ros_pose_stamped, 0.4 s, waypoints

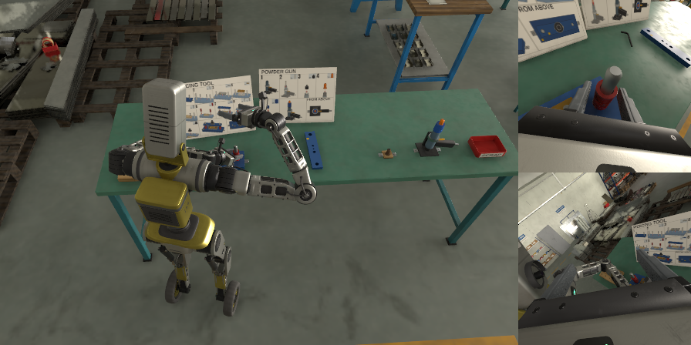R 289 -182 501, 37 91 -20, 83 -42 -36, 110. L 432 -140 65, 74 -42 -53, -49 -87 1, 48. Base. Camera -762 -533 1518, 60 14 -79, 22 -98 -1
right_pose: {position: {x: 0.2888, y: -0.1816, z: 0.5009}, orientation: {x: -0.714, y: -0.303, z: -0.448, w: 0.445}}
right_gripper: {position: 0.1100}
left_pose: {position: {x: 0.4322, y: -0.1396, z: 0.0651}, orientation: {x: 0.845, y: -0.220, z: 0.470, w: 0.126}}
left_gripper: {position: 0.0478}
base: {forward: 0.0000, left: 0.0000, turn_left: 0.000}

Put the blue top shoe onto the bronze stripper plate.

right_pose: {position: {x: 0.3445, y: -0.2419, z: 0.4240}, orientation: {x: -0.770, y: -0.278, z: -0.432, w: 0.378}}
right_gripper: {position: 0.0840}
left_pose: {position: {x: 0.3909, y: -0.0993, z: 0.1196}, orientation: {x: 0.848, y: -0.208, z: 0.474, w: 0.114}}
